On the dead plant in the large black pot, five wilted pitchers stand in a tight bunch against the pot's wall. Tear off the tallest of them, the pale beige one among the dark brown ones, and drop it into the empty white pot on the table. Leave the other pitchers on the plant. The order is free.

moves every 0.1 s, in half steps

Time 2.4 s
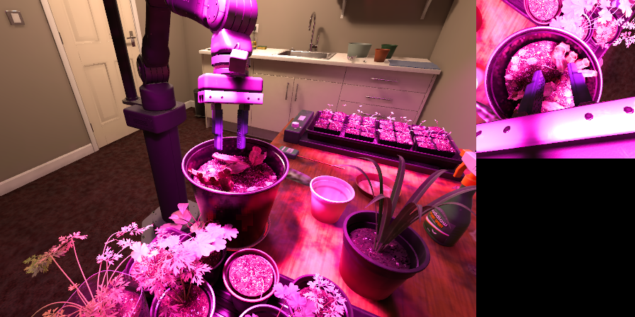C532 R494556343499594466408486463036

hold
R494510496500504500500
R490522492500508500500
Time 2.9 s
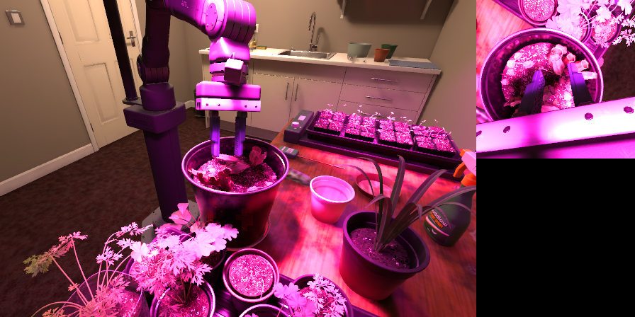C532 R492559342498594466407486466036

R494528490500504498500
R496528492
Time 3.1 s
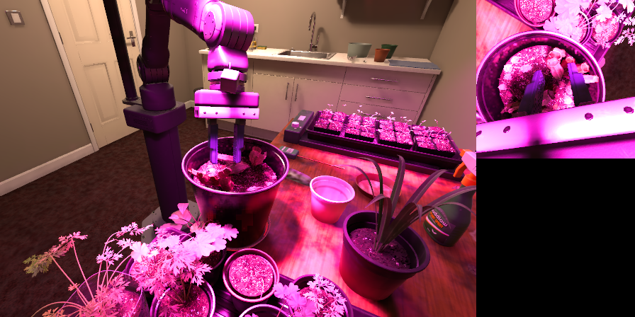C532 R491563340498594467406487469036

R500526490
R500520492
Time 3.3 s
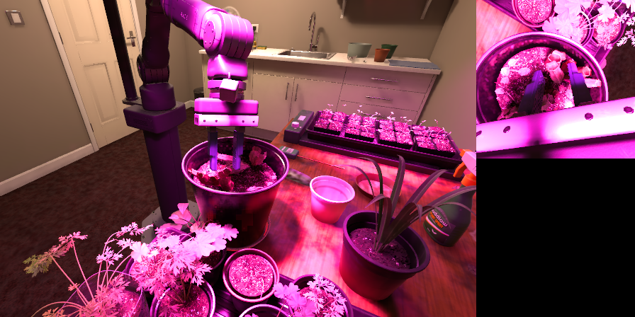C532 R491566339498594467406487469036

R500512496
hold
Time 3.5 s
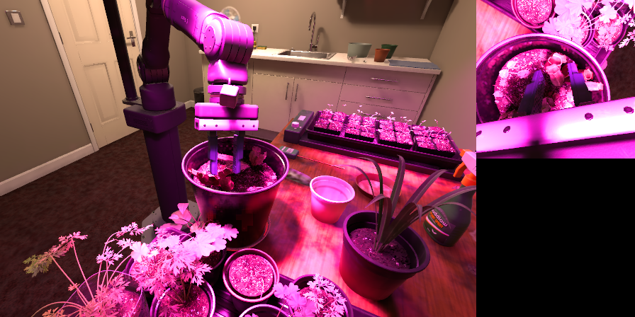C532 R491568339498594467406487469036

R500502500
R500500500500500500496
hold
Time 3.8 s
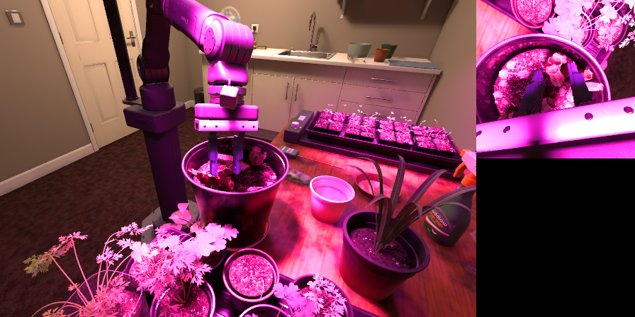C532 R491568339498594467406487469036

R500500500
R500500500500500500496
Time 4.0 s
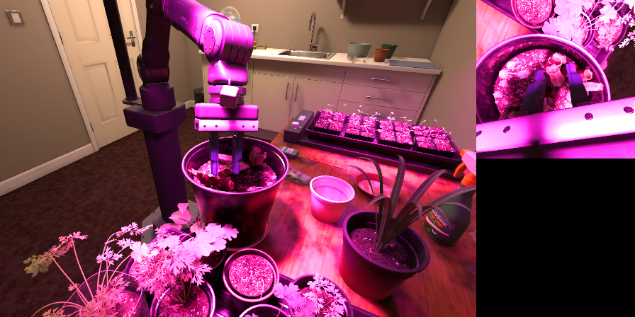C532 R491568339498594467406487469032

hold
R500500500500500500496
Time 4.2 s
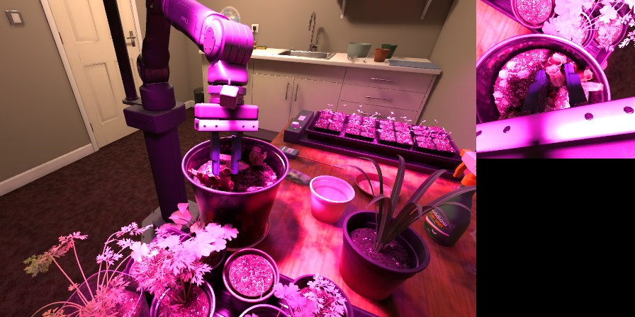C532 R491568339498594467406487469028

hold
R500500500500500500496
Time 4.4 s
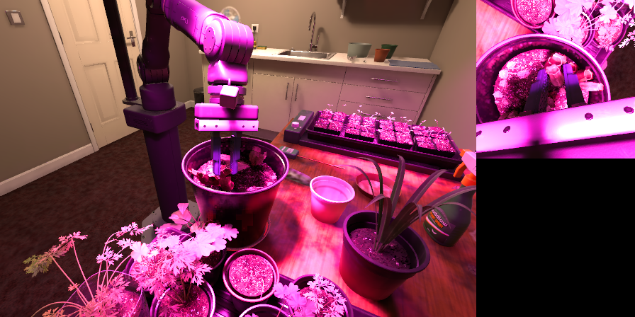C532 R491568339498594467406487469024

hold
R500500500500500500496
hold
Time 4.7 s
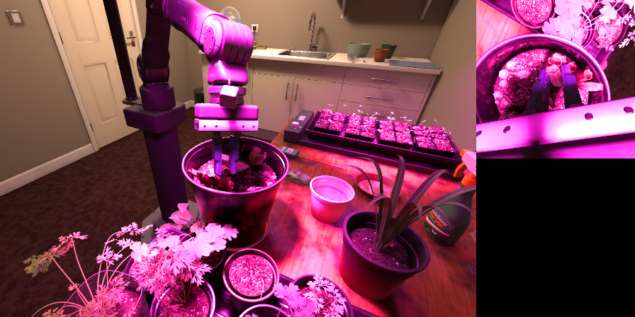C532 R491568339498594467406487469019

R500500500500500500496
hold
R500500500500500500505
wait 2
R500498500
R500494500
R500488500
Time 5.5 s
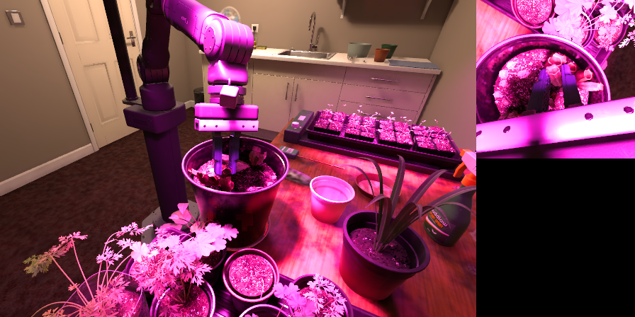C532 R491568339498594467406487469019

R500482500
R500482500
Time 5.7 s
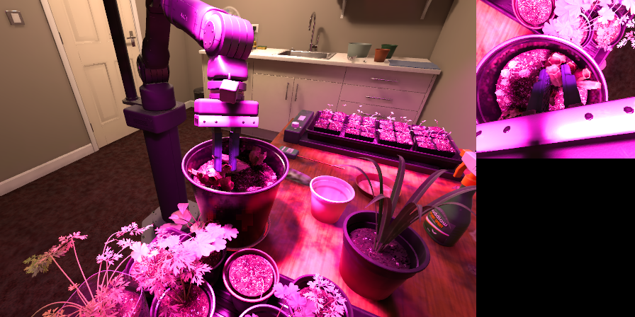C532 R491565339498594467406487469019

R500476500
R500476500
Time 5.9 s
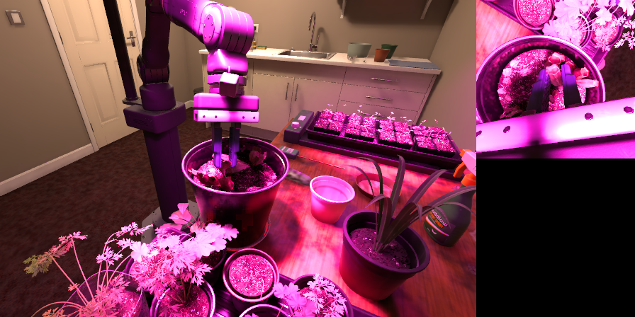C532 R491563339498594467406487469019

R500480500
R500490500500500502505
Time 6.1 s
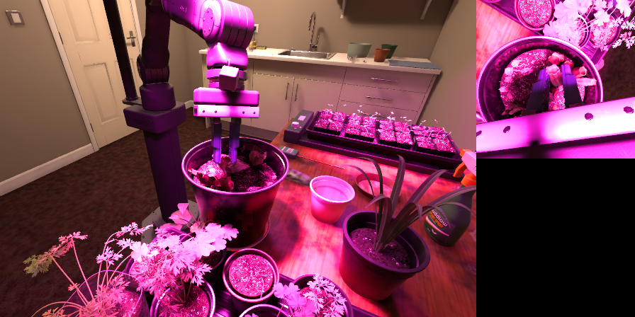C532 R491561339498594467406487469020

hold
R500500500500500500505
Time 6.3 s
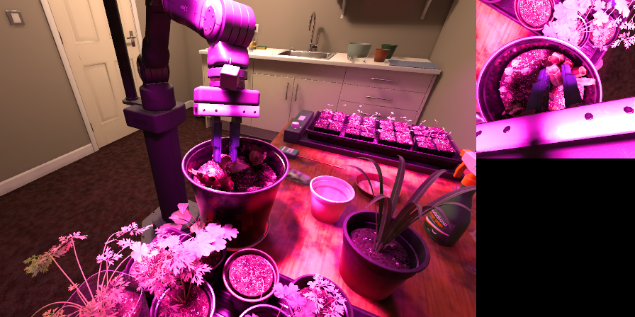C532 R491561339497594467406486469020

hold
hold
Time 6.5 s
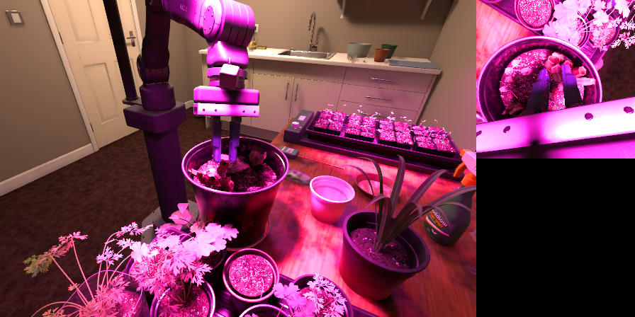C532 R491561339497594467406486469020

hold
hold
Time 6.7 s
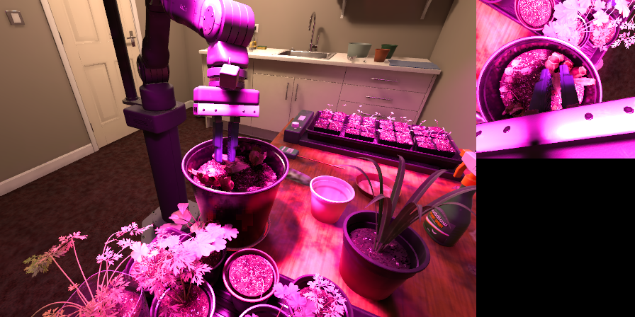C532 R491561339497594467406486469015

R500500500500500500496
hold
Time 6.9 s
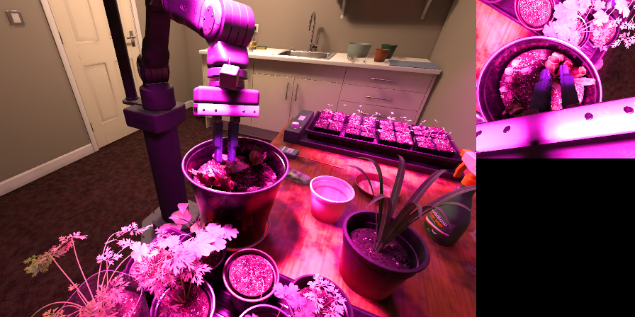C532 R491561339497594467406486469015

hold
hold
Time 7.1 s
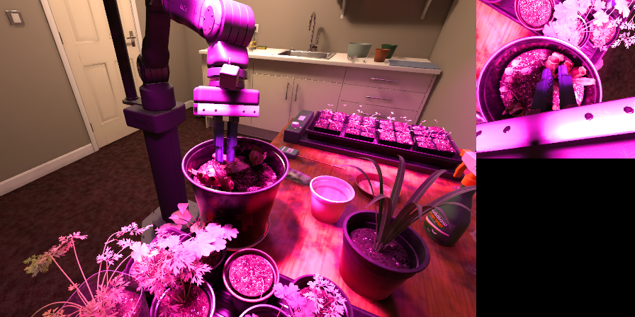C532 R491561339497594467406486469011

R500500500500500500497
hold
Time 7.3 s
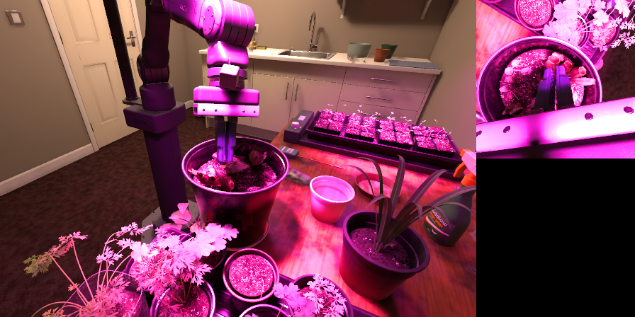C532 R491561339497594467406486469006

R500500500500500500497
R500500500500500500526
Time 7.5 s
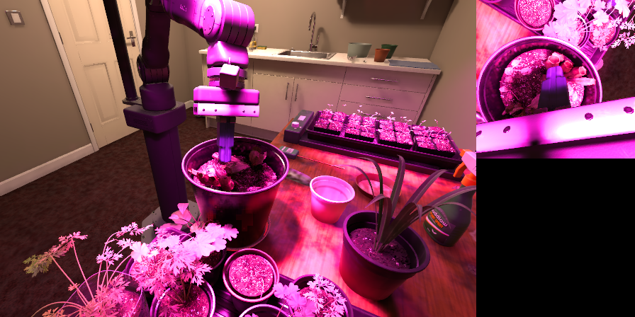C532 R491561339497594467406486469000

R498502508502492502500
R497506520508482504500
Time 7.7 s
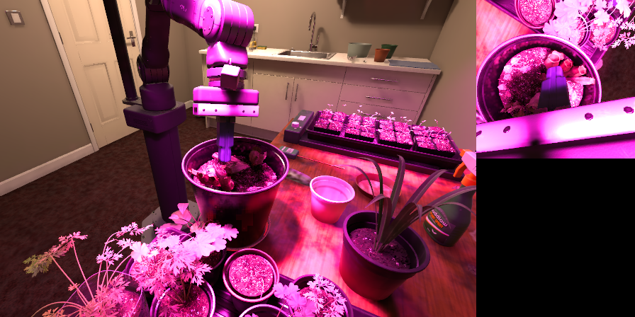C532 R491561340498595468407486465000

R495508528510474506500
R495510530512472509500
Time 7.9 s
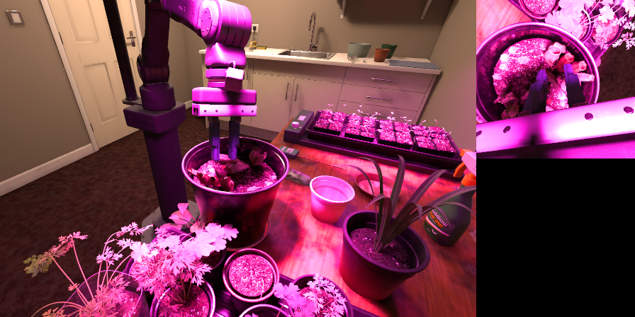C532 R491562342498595470411485458025

R493508532512470509500
R495508532512470509500
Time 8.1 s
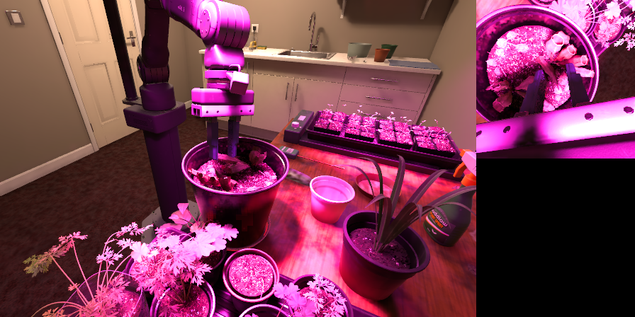C532 R490563346498597475418484445032

R495506532512470507500
R495510532512470507500
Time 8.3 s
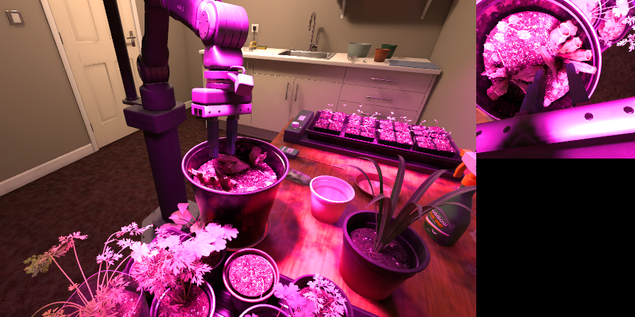C532 R489564350498598479425485435032

R493508530512472509500
R495508528510474508500
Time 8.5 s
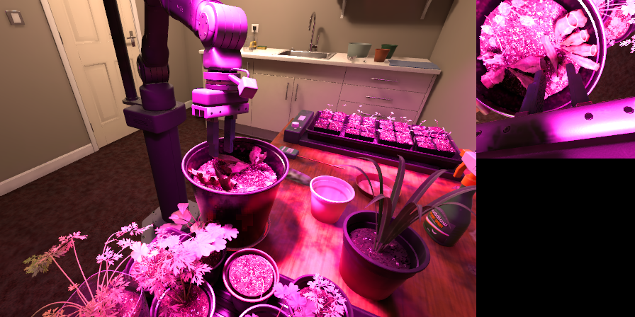C532 R488565353497598483433485427032

R495504520508482504500
hold
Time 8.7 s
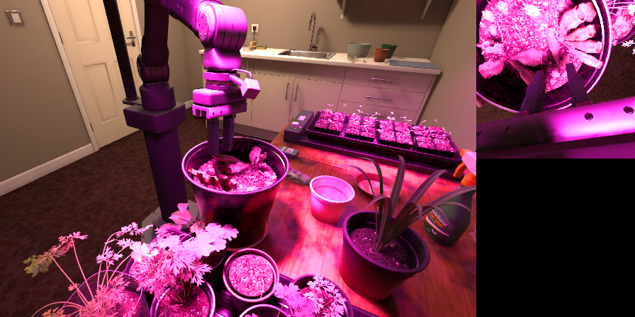C532 R488565355497599485437486424032

hold
hold
R496510498502490500497
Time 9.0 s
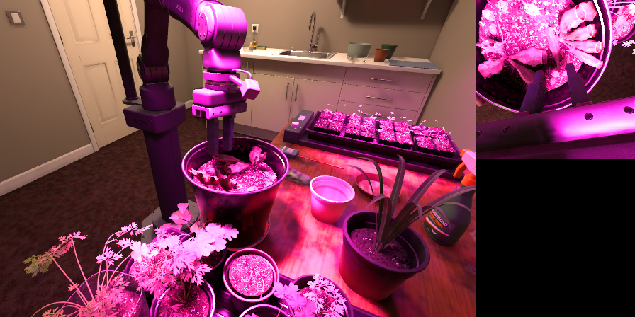C532 R488565355497599485437487424032

R492520498506478498500
R490528498508474496500
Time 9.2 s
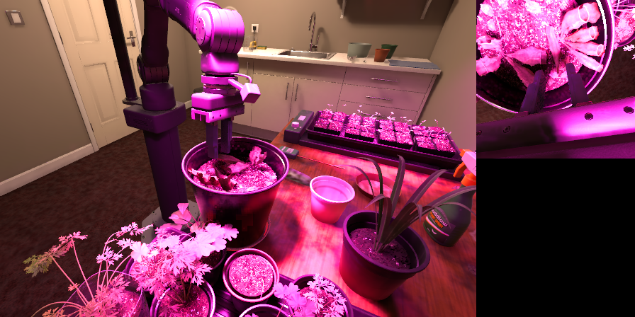C532 R487567355498599487443488418032

R492528498508474496500
R494528498506482498497
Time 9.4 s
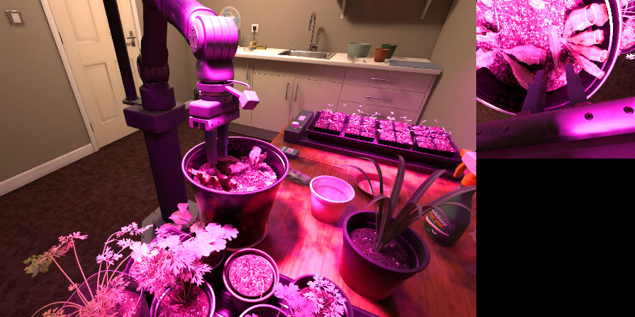C532 R486570354501600490451492413029

R496528498502492500497
R500526498
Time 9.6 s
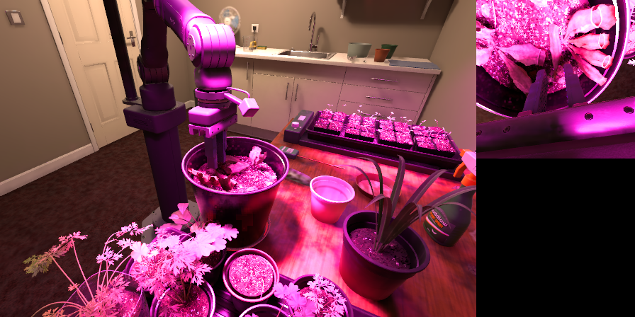C532 R486573354501600491455493411026

R500526498
R500524498
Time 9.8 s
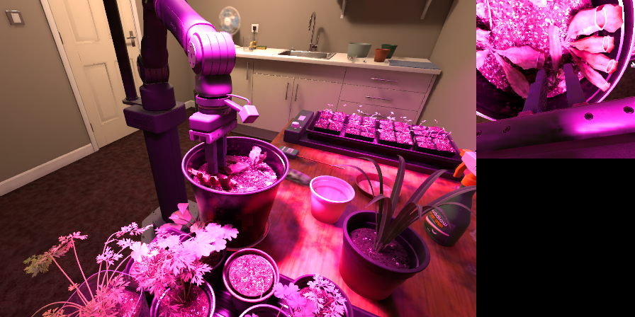C532 R486575354501600491455493411026

R500522498
R500516498500500500497
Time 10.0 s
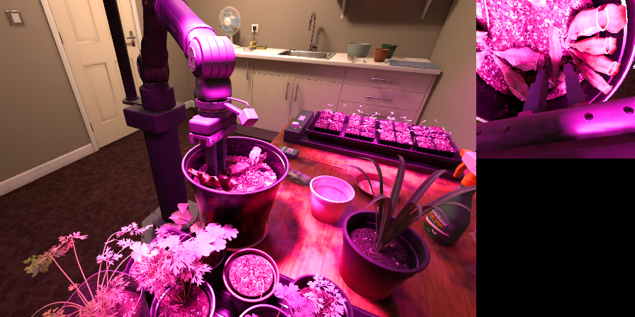C532 R486577354502600491455493411026

R500514500
R500512500500502500497
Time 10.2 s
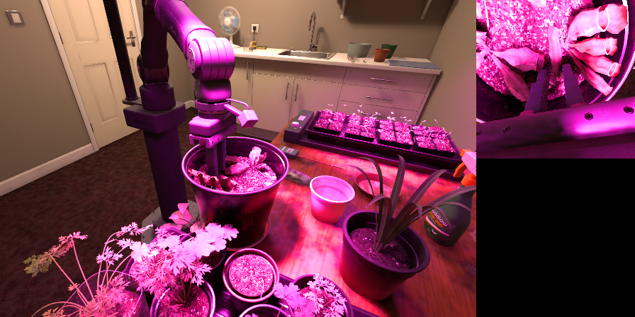C532 R486578354502600491455493411023

hold
R500508498500500502497
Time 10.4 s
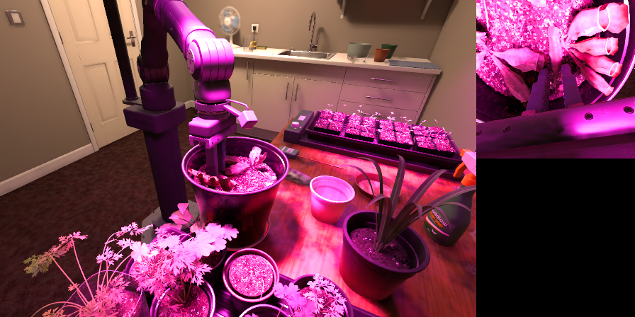C532 R486578354502600491454493411020

hold
R500508500498500502497
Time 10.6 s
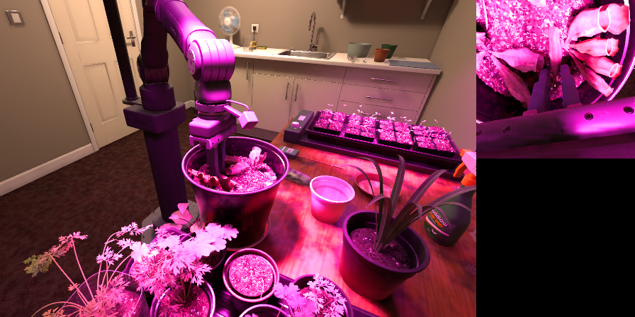C532 R486578354502600492455493411017

hold
R502504502500500500497
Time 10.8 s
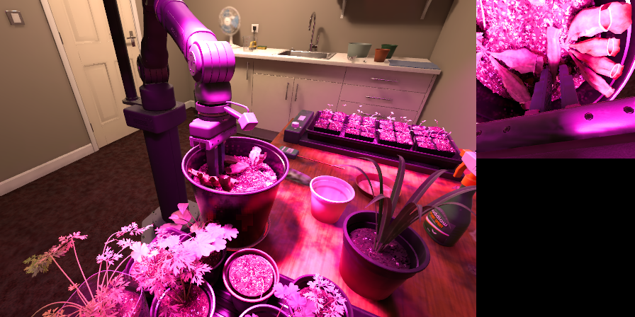C532 R486579354501600491455492411014

R500500500500500500497
R500498498500500500497
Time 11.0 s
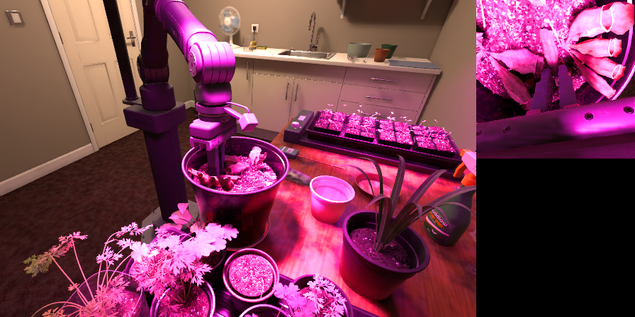C532 R486579354501600491455492411011

hold
R500500500500500500497
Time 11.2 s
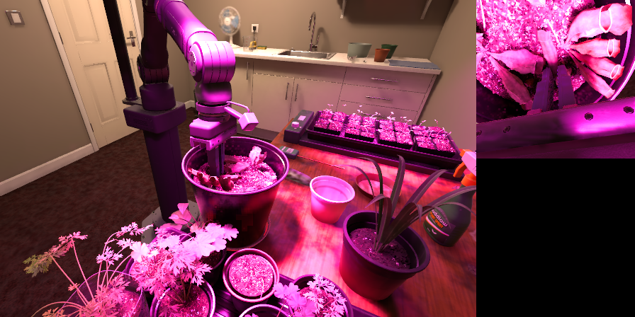C532 R486579354501600491455493411009

hold
R502504500500500500497
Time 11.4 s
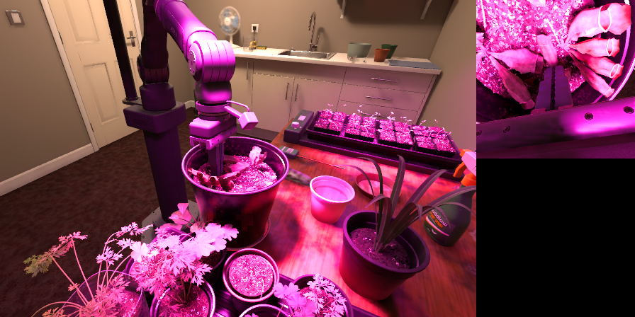C532 R486578354501600491455492411003

hold
hold
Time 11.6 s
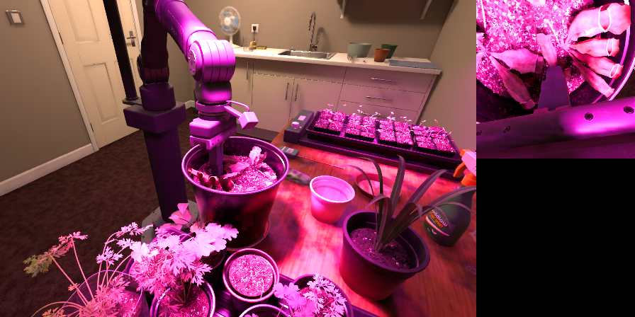C532 R486578354501600491455492411000

hold
R500490500500502500500
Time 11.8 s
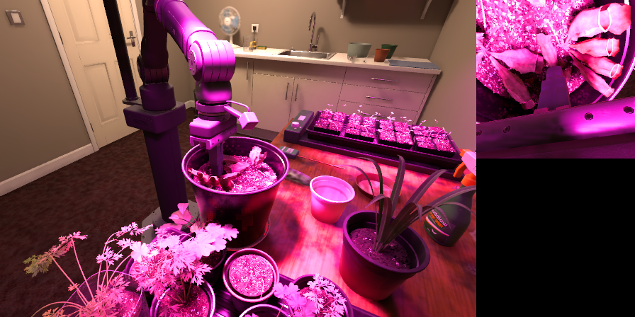C532 R486578354501600491455492411000

R502476500500504502530
R508458498500506504500
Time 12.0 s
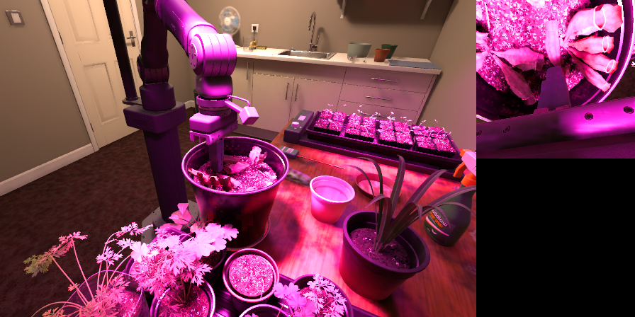C532 R486575354500600491453492412000

R518452495500506506500
R531458489500506506500
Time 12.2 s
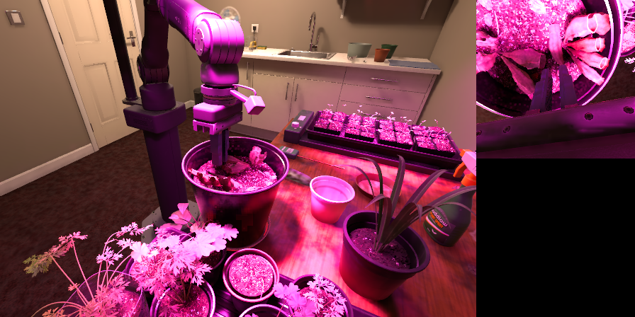C532 R488570353498600491451491413012

R541474486500506506500
R539486486500506504500
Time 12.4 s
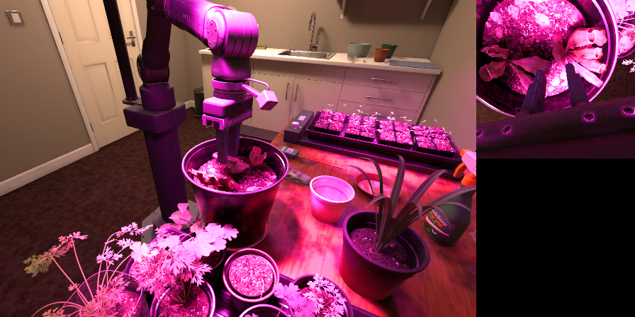C532 R493567351495599491449489414030

R529492489
R514496495
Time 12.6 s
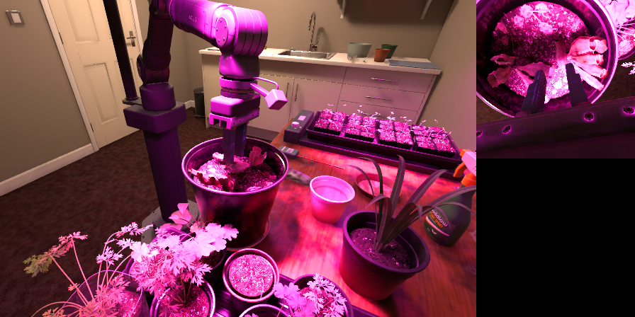C532 R496566350495599491449489415030

R504500498500500500500
hold
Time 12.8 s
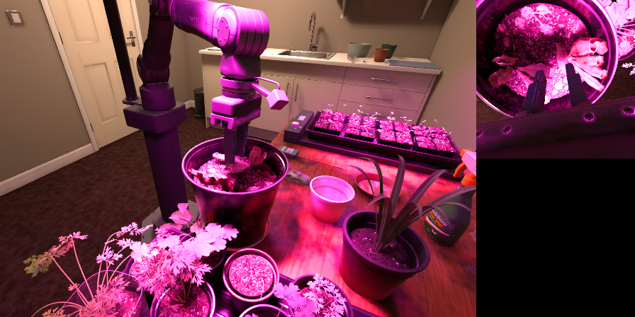C532 R496566350495599491449489415030

hold
R506504490502492506496
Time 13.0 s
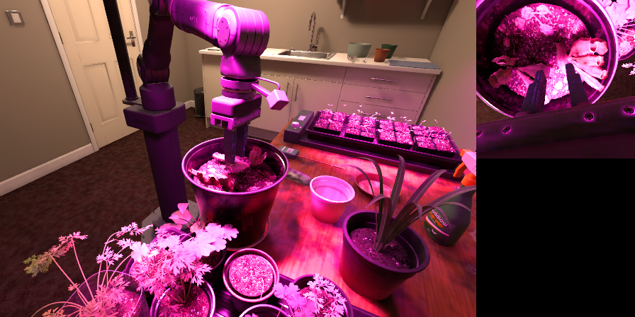C532 R496566350495599491449489415030

R515510481505484514500
R519518475507478518500
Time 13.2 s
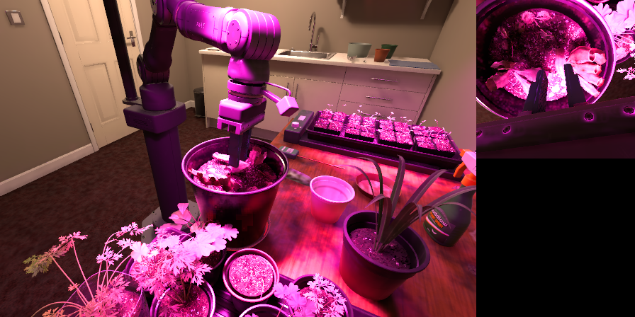C532 R498568347489599493456488411026

R519520475507476518500
R513526481505482514500
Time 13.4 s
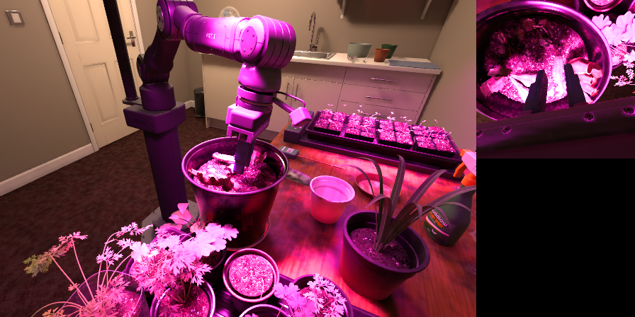C532 R500570345483598494465488407026

R505532488504490508500
R496530494
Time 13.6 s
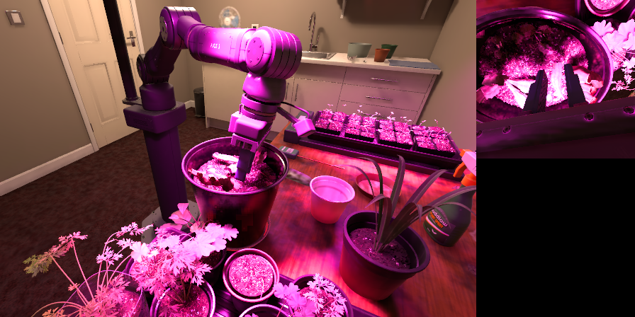C532 R500573344481598495467489406026

R496526498
R496522500
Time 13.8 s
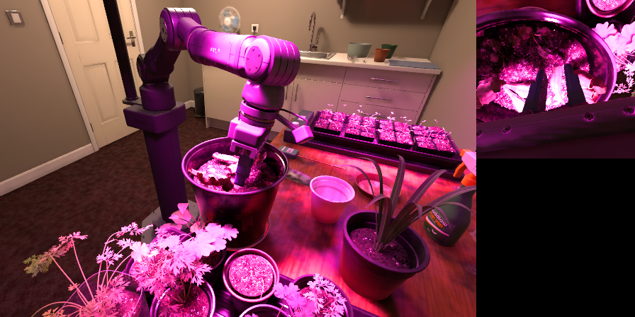C532 R500576344481598495468489406026

R496522500
R496520498
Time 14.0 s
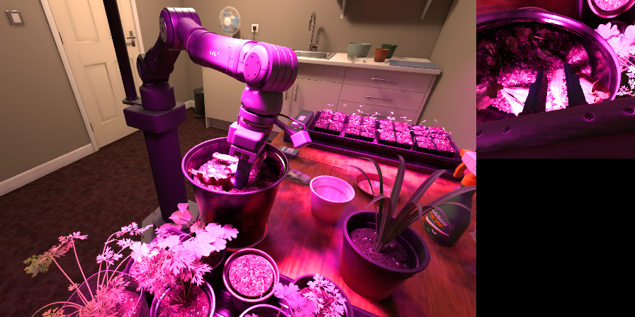C532 R499578344481598495468489406026

R496518500
R500510504
